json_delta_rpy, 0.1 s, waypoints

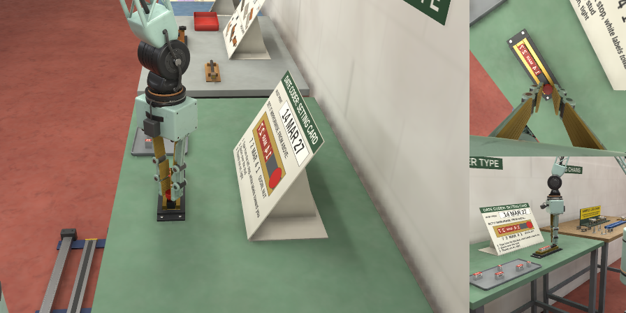R 354 -449 70, 0 0 -100, -64 -77 0, 26. Camera -664 -506 758, 86 -8 -51, -8 -100 2

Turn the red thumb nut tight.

{"arm": {"position": {"x": 0.0, "y": -0.1, "z": 0.2}, "rotation": {"roll": 0.0, "pitch": 0.0, "yaw": 0.1}, "grip": 0.21}}
